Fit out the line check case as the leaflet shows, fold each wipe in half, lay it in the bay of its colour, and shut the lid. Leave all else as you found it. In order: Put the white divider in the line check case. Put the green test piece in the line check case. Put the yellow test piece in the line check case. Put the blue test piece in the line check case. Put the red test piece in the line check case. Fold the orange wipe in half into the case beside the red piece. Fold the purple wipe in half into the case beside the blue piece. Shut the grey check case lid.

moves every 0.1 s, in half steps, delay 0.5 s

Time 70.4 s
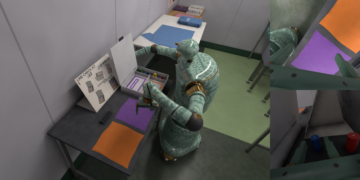C541 R479729568472524407404500529044e561688620 L531702425500600500400500504110e584657375

R502498500500500500460
R502498500500500500460
R502498500500500500460e496494499
R500500500500500500490
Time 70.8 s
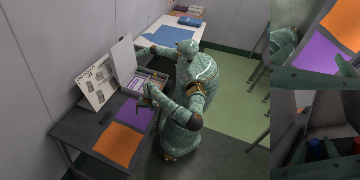C541 R478730565472524407404500529044e560688619 L531702425500600500400500504110e584657375

R500500500500500500490
R500500500500500500490
hold
hold
hold
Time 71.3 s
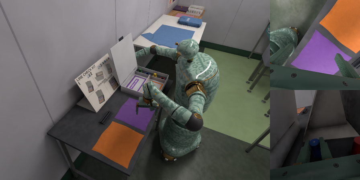C541 R479730564472524407404500529023e560687619 L531702425500600500400500504110e584657375

hold
R507486511
R516474523
R530478544
R540492562
R544498569
R546498571
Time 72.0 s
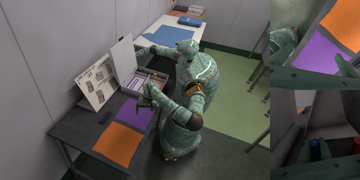C541 R479730565472524407404500529023e561687619 L532702425500600500400500504110e584657375

R546498571
R546500571e533490525
R544500569
R540500562
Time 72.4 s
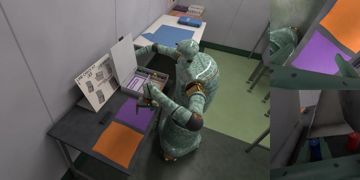C541 R485727575472524407404500529023e569684627 L531702425500600500400500504110e584657375

R530504544
R514510523
R504516507
R502518501
